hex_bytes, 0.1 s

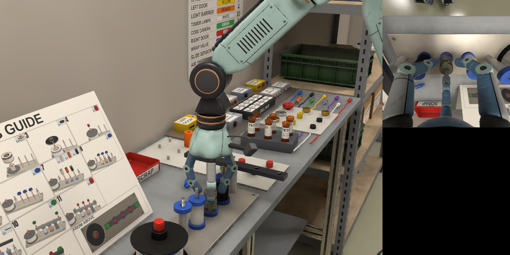R 41 474 875, 0 100 -1, -87 0 -49, 41, tips 0 -29 147, 25 14 147, -25 15 147. Base. Camera 543, 0 35 94, 100 0 0

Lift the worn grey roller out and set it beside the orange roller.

7FF7F880D800800800B69800800800800800800800800800800800800
